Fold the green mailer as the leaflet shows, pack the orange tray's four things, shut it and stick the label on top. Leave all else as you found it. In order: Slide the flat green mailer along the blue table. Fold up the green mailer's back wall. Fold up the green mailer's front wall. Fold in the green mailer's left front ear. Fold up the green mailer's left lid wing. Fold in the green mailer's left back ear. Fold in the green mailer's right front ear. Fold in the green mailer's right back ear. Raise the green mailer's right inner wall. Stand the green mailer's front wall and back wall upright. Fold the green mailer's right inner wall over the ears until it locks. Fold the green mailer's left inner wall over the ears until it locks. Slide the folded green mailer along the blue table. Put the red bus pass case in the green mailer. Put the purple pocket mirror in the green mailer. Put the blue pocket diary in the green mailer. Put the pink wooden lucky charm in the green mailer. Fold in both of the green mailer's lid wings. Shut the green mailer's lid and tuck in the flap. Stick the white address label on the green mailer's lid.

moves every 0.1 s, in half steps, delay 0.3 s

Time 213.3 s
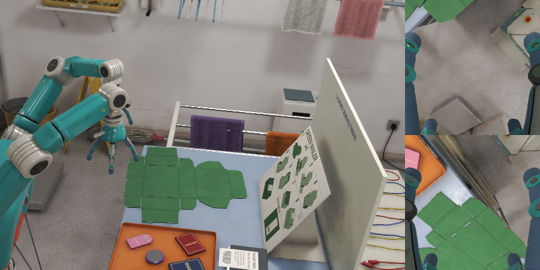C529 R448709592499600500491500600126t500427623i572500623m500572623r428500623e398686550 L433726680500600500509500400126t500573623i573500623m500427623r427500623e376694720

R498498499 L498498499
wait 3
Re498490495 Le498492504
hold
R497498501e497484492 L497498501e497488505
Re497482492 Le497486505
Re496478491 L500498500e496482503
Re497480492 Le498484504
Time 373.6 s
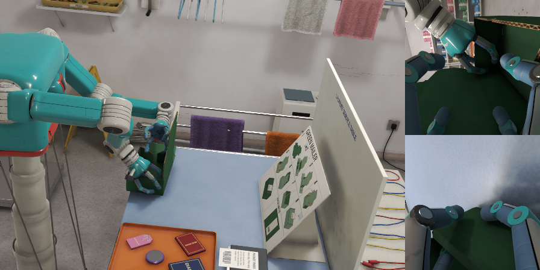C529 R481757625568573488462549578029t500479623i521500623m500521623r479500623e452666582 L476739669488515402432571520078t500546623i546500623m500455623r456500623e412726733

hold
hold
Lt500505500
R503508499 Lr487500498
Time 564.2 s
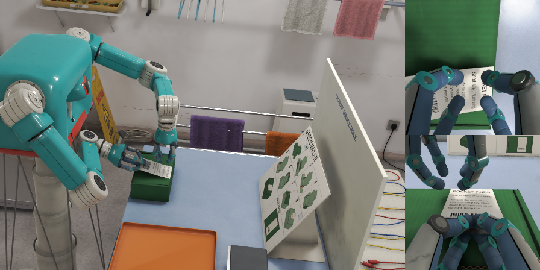C529 R468742638595530495475567430001t500493622i506500624m500507623r493500623e431727569 L486739640499600500574500567029t500522623i522500623m500479623r479500623e468688709

Ri480501487m496489494r513501493 L494522495
R498498499i480501487m496489494r513501493 L495516497
Ri480501487m496488494r513501493 L498512499
Rt500510495i478501485m496487493r514501492 L497514501
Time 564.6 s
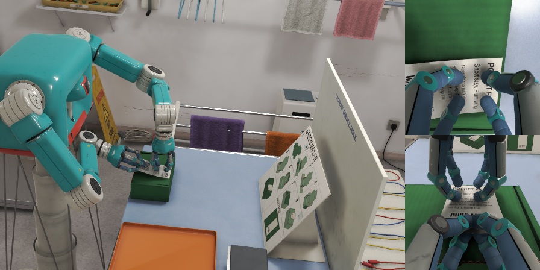C529 R467743638595531495474567430001t500493622i506500624m500507623r493500623e429729569 L485745636500600500574500567029t500522623i522500623m500479623r479500623e466690706

Rt500511493i476501483m496485491r516501490 Lm500497501
Rt500513493i474501481m496483490r518501489 L499512502
Rt500513492i474501481m496483490r518501489 Li502500502m500496502
Ri474501481m496483490r518501488
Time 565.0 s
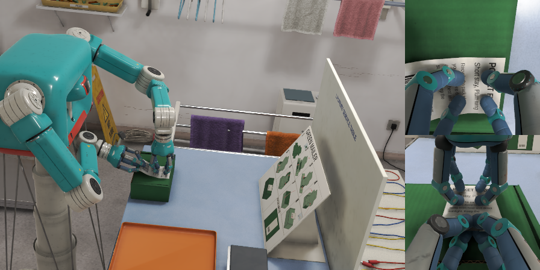C529 R467743638595531495474567430001t500493623i506500624m500507623r493500624e429729569 L484746636499600500574501567027t500522623i520500622m500481622r479500623e466691706

Ri475501481m496484490r518501489 Li503500502m500495502
R500498500500500500500i474501481m496484490r518501489 Lm500495503
Ri474501481m496484490r518501489 Li503500503
Ri474501481m496484490r518502489 Lm500494503
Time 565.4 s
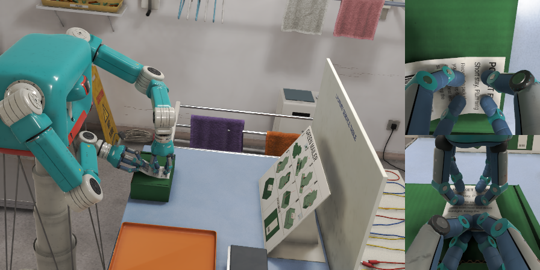C529 R467743638595531495474567430001t500493623i506500624m500507623r493500624e429729569 L484746636499600500574501567027t500522623i520500622m500480622r479500623e466691706

Ri474501481m496484490r518502489 Li504500503
Rt500508495i482501488m497489494r512501493 Lm500493503
R500494500t500502499i496500498m499497499r503500499e492504498
Rt500499500i501500500m500501500r499500500e487508498 Li505500503m500492503
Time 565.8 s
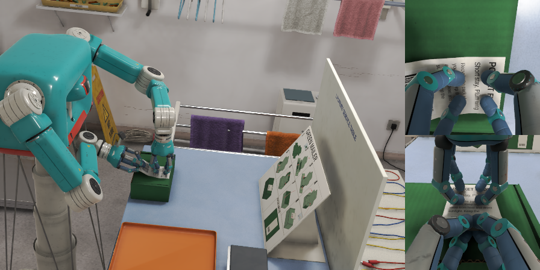C529 R467743638595532495474567430001t500493623i506500624m500507623r493500624e429729569 L484746636499600500574501567027t500522623i520500622m500480622r479500623e466691706

R498494499501500498500t500498500i502500500m500503500r497500500
R498496499t500497499i503500499m500504499r496500499 Lm500491504
Rt500495499i506500498m500505499r494500499 Li506500503
Rt500487499i515500498m500513499r487500498
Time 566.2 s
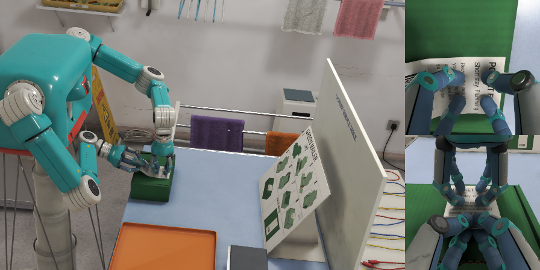C529 R467743638595531495474567430005t500491623i508500625m500509624r491500624e428730569 L484746636499600500574501567028t500521623i520500623m500480623r479500623e466691706

Rt500490500i512500499m500513499r487500498 Li506500502m500491503r499500501
Rm500511500r487500499
Ri503500501m500509501r495500501 Lt500501500r498500501
Rt500500501m500508502
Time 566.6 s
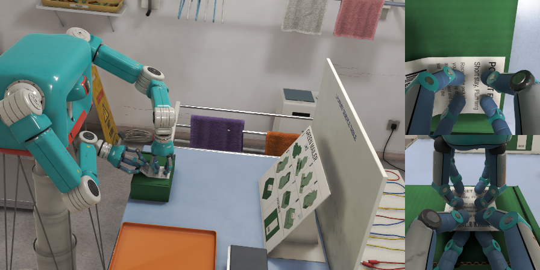C529 R468743638595531495475567431022t500481622i518500623m500516622r482500622e428729569 L484746636499600500574501567028t500521623i521500624m500479623r479500623e466691706

Rr497500502e491506500 Lm500490503
Rm500508502e485512499
R497502501e480512499 Li506500501m500490502
Re480512499 Li507500501r497500501
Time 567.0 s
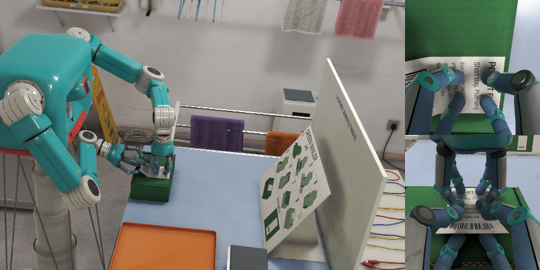C529 R467742638595531495475567430027t500479623i521500623m500520622r479500623e428730569 L484746636500600499574501567029t500522623i521500624m500479623r479500623e466691706

Rm500507502r498500501e480512499
R496504498m500506502
R489502499
R482502500m500505502r499500501e481510502 Li504500502r496500502
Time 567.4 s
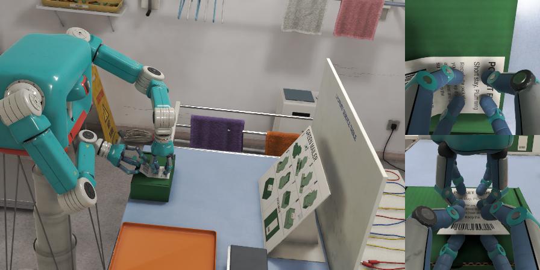C529 R467742638595531495475567430029t500479623i521500624m500522622r479500623e424732569 L484746636500600499574500567030t500522623i523500623m500478623r479500623e466691706

R473500500m500504502r501500500e466518501
R467498494e459522497 Lt500496499i494500498m500505499r505500499
R468496484m500502501r502500499e464516486 Lt500491497i486500495m500514495r512500495
R479492471m500496499e466512474 Lt500489495i482500492m500518492r517500492
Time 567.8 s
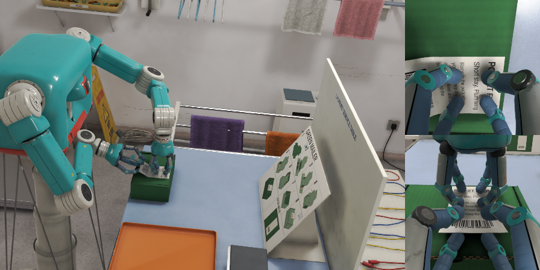C529 R464742638595531495475567430031t500479623i521500624m500524624r477500624e420734569 L485746636500600499574500567031t500522623i524500623m500477623r479500623e466691706

R496490460e467506459 Lt500493497i487500495m500514495r511500495
R515488449m500495499 Lt500507503i508500503m500492503r490500504
R541486445500500500500m500497499 L496500500t500512506m500487506
R564486445 L497498501t500514506i512500505
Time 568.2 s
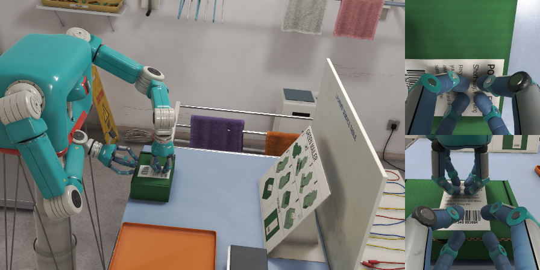C529 R460740632595531495474567431031t500479623i521500624m500524624r479500623e413737564 L485747636500600500574500567007t500512618i509500618m500491617r492500617e466691706

R575484446 L498494504t500513505i507500502m500492503r491500503
R576482442e539454441 L494490504t500512504i503500501m500494502r493500503
R573480436 L479486503m500497501
R568478432 L465484502t500504501m500499500r499500500
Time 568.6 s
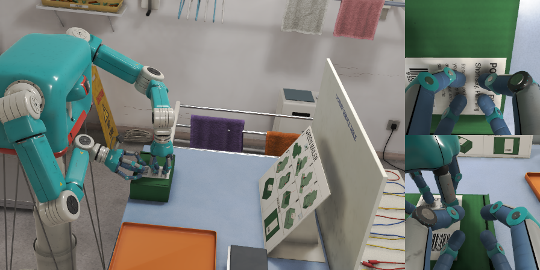C529 R472738621595531495475567430028t500479623i521500624m500521623r479500623e417731552 L484746636500600500574500567027t500520623i521500623m500480623r481500622e466691706

R563478429 L452490502t500496498m500501499r501500499
R559478429 L445496501t500494498
R552480437 L453502503t500494498m500501500
R541484449 L465506502500500500500
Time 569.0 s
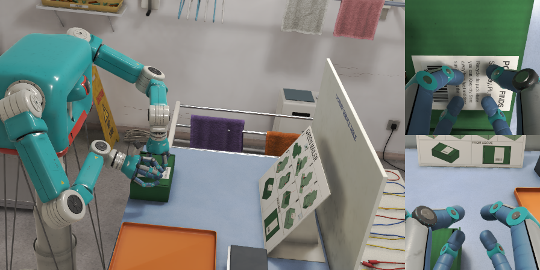C529 R487734606595531495475567430028t500479623i521500624m500521623r479500623e422720538 L477744636500600500574500567037t500528625i522500623m500477623r477500623e466691708

R524488470 L477512502
R509494487 L488514501t500499500
L496514500
L497512501
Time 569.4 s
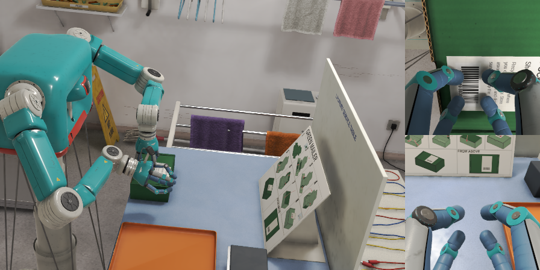C529 R496731596595531495475567430028t500479623i521500624m500521623r479500623e422712529 L470746637500600500574500567031t500522623i522500623m500478623r478500623e465694709

R500498500
L497512501r500500501
hold
hold
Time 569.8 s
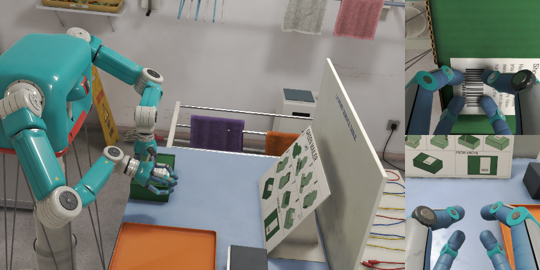C529 R497730595595531495475567430028t500479623i521500624m500521623r479500623e422712529 L469746637501600500574500567030t500522623i522500623m500478623r478500623e465694709

R498498499 Lt500499500
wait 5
R500500500 Lr499500501
Lr499500502
hold
R501498498 Lt500498501m500499500
Lt500499501
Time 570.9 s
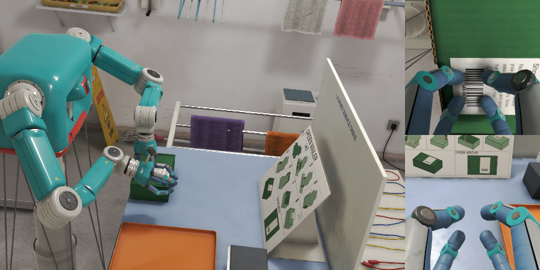C529 R497731595595531495475567430028t500479623i521500624m500521623r479500623e422712529 L469746637501600500574500567030t500522623i522500623m500478623r479500623e465694709

Rt500494500i505500500m500505500r495500500 L497510501
Rt500486500i514500500m500514500r486500500 L497504501
Rt500484500i516500500m500516500r484500500 L498490504t500505500i505500500m500495500r492500501
Rm500513500r487500500 L497472510t500516500i514500500m500487500r481500501
L501456521t500517499i515500500m500485500r481500499
L502452546t500512499i512500500r488500499
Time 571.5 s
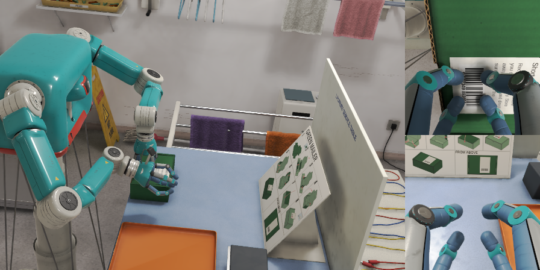C529 R497731595595531495475567430043t500471624i528500624m500527623r472500623e422712529 L469746637501600500574500567030t500521624i522500623m500478623r479500624e465694709

L505454570r496500499
R499498502 L508460591t500501500
L510464599e504468598
L508464603e499458600
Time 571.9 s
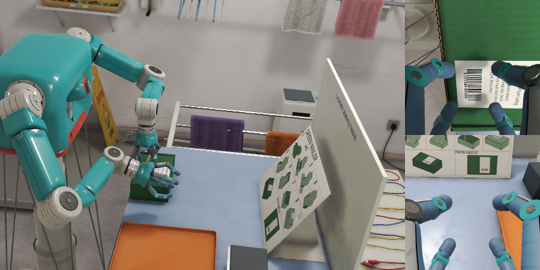C529 R497731595595531495475567430061t500463624i537500624m500537623r463500623e422712529 L470738644500600500574500567060t500537623i536500623m500464623r462500623e467690718

L507464600e488464599
L508466598
L507470589
L505476565
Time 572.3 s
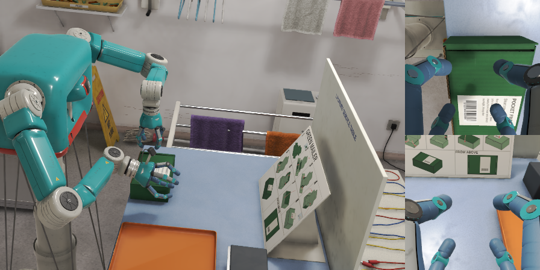C529 R497731595595531495475567430061t500463624i537500624m500537623r462500623e422712529 L472730665500600500574500567062t500538623i537500623m500462623r462500623e467683740

L502484539
L501492516
hold
hold
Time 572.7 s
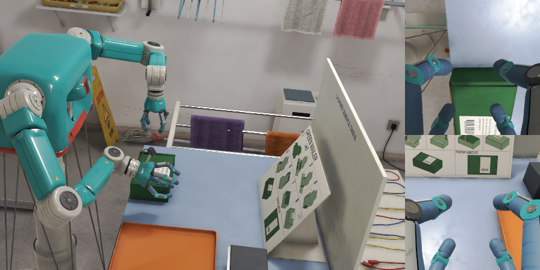C529 R497731595595531495475567430061t500463624i537500624m500537623r462500623e422712529 L474725682501600500574500567062t500538623i537500623m500462623r462500623e462679754

hold
hold
R497496501
hold
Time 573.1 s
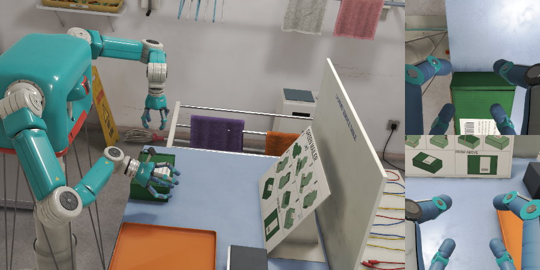C529 R497731595595531495475567430061t500463624i537500624m500537623r462500623e422712529 L474725683500600500574500567062t500538623i537500623m500462623r462500623e462679754

hold
hold
hold
hold
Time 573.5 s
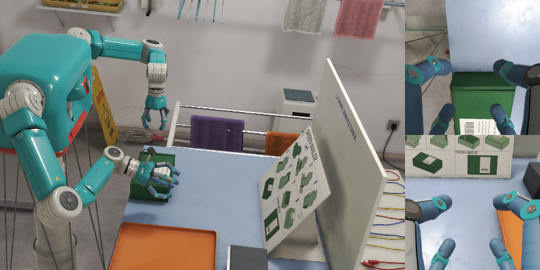C529 R497731595595531495475567430061t500463624i537500624m500537623r462500623e422712529 L474725683500600500574500567062t500538623i537500623m500462623r462500623e462679754

hold
hold
hold
hold
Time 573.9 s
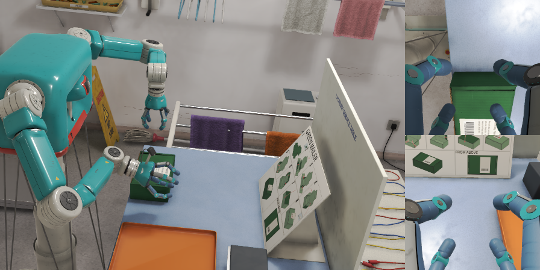C529 R497731595595531495475567430061t500463624i537500624m500537623r462500623e422712529 L474725683500600500574500567062t500538623i537500623m500462623r462500623e462679754

done
